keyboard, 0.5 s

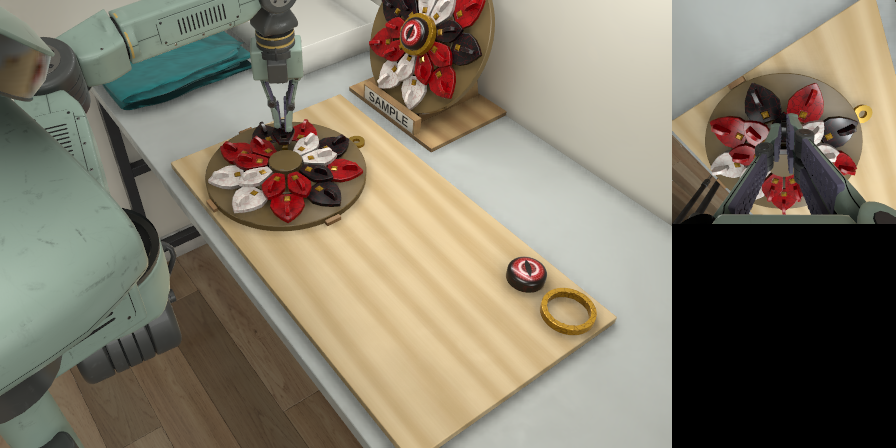R -107 700 975, 0 100 -1, 100 0 8, 6. Base. Camera 787, -1 71 71, 100 2 0

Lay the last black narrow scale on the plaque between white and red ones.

> a1 f6 w1 x2
